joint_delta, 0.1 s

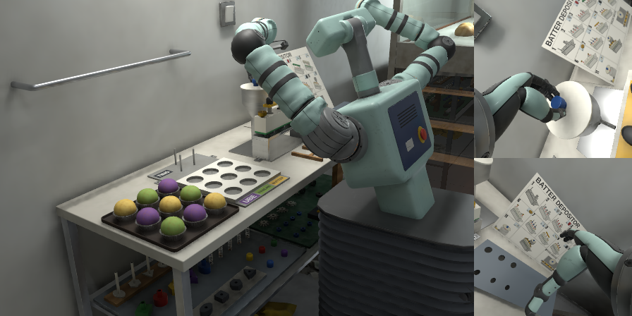R joints 98 131 -44 115 142 -97 55, 417 -424 271, 0 0 -100, 100 -8 0, 81, tips 13 -32 89, 18 110 89, 3 111 91. L joints 150 37 -99 80 127 -68 62, 574 -96 236, 0 -1 -100, -85 53 -1, 25, tips 12 -20 104, 20 -57 105, 5 -57 105. Torso joints 92. Base. Camera -374 1251 592, 57 -74 -37, -80 -60 -4

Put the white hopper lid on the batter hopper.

R500501500500500500500500t501500500i500500500m500500500 L504500505492510489497513t500507500i500492500m500493500 B500500500
